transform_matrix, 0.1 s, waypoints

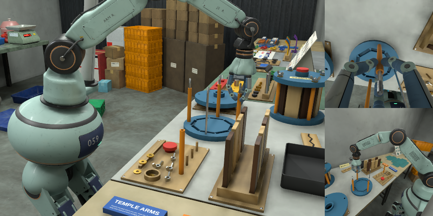R 518 284 145, -2 0 -100, -27 -96 1, 9, tips 0 -10 146, 11 7 146, -12 7 146. Base. Camera 698 -905 516, -36 87 -33, 92 38 0
matrix: 0.961 -0.275 -0.019 0.518 -0.275 -0.962 -0.003 0.284 -0.017 0.008 -1.000 0.145; gripper: 0.009; thumb: 0.000 -0.010 0.146; index: 0.011 0.007 0.146; middle: -0.012 0.007 0.146
base: 0.000 0.000 0.000

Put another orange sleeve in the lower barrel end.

matrix: 0.961 -0.275 -0.005 0.518 -0.275 -0.961 -0.002 0.284 -0.004 0.003 -1.000 0.144; gripper: 0.014; thumb: 0.000 -0.014 0.146; index: 0.015 0.009 0.146; middle: -0.015 0.009 0.147
base: 0.000 0.000 0.001
